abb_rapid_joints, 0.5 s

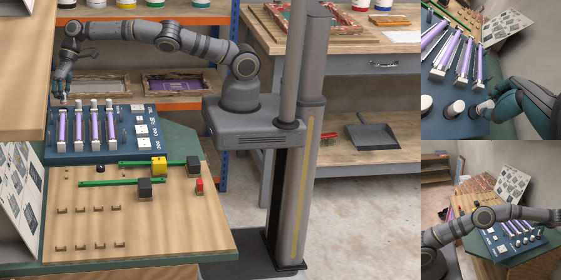R joints -1 65 -39 40 73 77 -86, 651 -27 89, 0 0 -100, 56 83 0, 14, tips 13 25 104, 18 51 105, 3 53 105. Torso joints 524. Base. Camera 573 1986 969, -18 -87 -46, -98 18 5
MoveAbsJ [-1.1,65.1,-39.2,40.4,72.5,77.2,-85.7], vmax, fine, tool0;
g_MoveTo 13.7;
Set_thumb [12.8,25.3,104.1];
Set_index [17.6,50.8,104.9];
Set_middle [3.3,52.5,104.8];
Set_torso [523.7];
Set_base [0.0,0.0,0.0];

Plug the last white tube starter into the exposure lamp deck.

MoveAbsJ [-1.0,65.9,-38.6,40.8,72.9,76.2,-86.7], vmax, fine, tool0;
g_MoveTo 0.0;
Set_thumb [12.8,33.3,102.1];
Set_index [17.6,45.8,104.0];
Set_middle [3.6,47.8,103.0];
